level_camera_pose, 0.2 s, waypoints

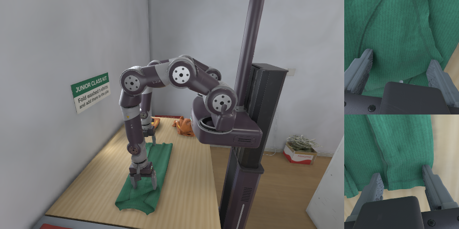R -141 627 933, 10 99 0, -99 10 13, 62. L -116 623 579, 11 99 -1, 99 -11 -13, 85. Base. Camera 647, 1 40 91, 100 -2 0
R465657483510599500401510513062 L471656395511599499599489487085 B500500500

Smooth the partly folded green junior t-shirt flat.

L471656395512599499598488487085
